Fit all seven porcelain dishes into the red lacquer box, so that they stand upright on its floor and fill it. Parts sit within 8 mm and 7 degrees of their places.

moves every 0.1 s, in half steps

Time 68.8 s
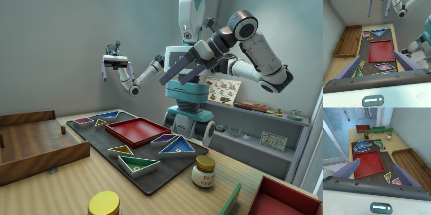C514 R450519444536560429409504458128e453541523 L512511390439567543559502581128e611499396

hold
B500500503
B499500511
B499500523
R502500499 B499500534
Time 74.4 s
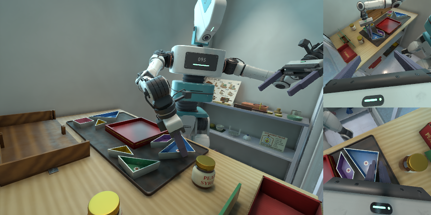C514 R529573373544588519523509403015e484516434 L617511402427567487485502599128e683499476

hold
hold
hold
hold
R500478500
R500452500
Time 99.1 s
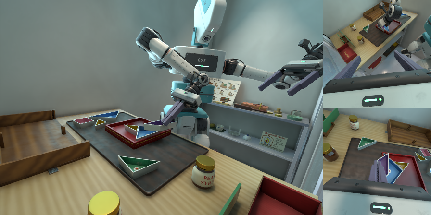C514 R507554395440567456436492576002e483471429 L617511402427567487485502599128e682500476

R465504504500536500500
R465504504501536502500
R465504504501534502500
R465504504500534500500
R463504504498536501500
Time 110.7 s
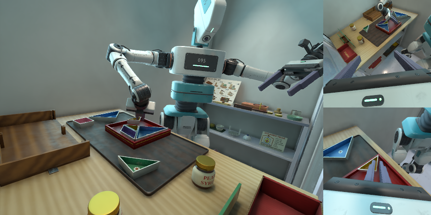C514 R478570448491567574600508504015e443487449 L617511402427567487485502599128e682500476

R500496500
R500476500
R496458502500498500500
R486456502502486499500
R474464500501474497500
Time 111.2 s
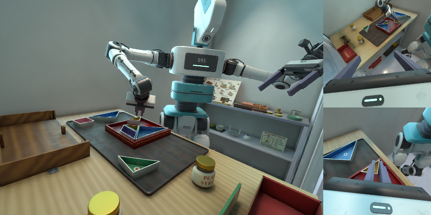C514 R476561448486567573599507512015e441484451 L617511402427567487485502599128e682500476

R468480500503466497500
R463494500503464497500
R464502502504464498500
R464504502504464498500
R464502502503464497500e502490499
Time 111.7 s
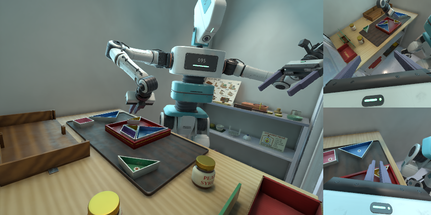C514 R466560448464566567590504544015e442483450 L617511402427567487485502599128e682500476

R464502502503466497500e497492503
R465502499504466498500e497496503
R466504501504464498500
R466502501504464498500
R463500500504466498500
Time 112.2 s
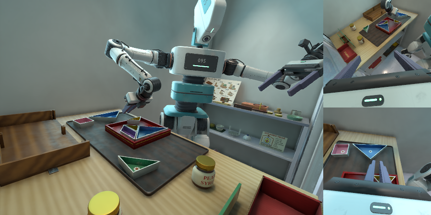C514 R456561448445565553570500572015e440482452 L617511402427567487485502599128e682500476

R463502500504466498500
R466504501504464498500
R466502501504464498500
R464502502502466499500
R464502502503466501500
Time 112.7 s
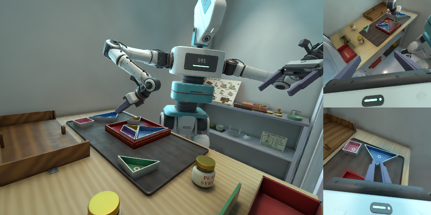C514 R446562448431564534542497591015e436482457 L617511402427567487485502599128e682500476

R464502502504464500500
R463502500504464500500e482498529
R463504500504464500500e482498531
R466504501504466500500e477502540
R466502501503466501500e472512553
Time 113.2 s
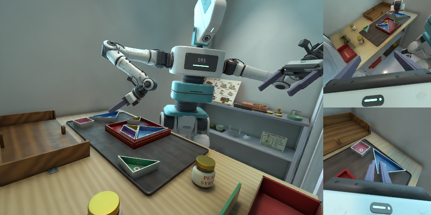C514 R436562448423563512509493599015e430482466 L617511402427567487485502599128e683500476

R466502501503466501500e468520565
R470502501503470501500e472522563
R477502501503476501500e481518553
R485500500501484502500e489510541
R491500499501492502500e494506522
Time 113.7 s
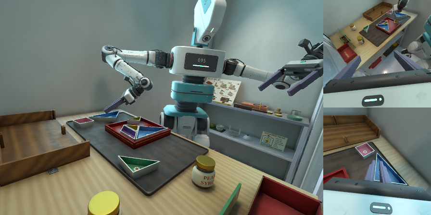C514 R430563448422562495487491599015e423486482 L617511402427567487485502599128e682500476

hold
hold
hold
R500512500
R500526500e505508487
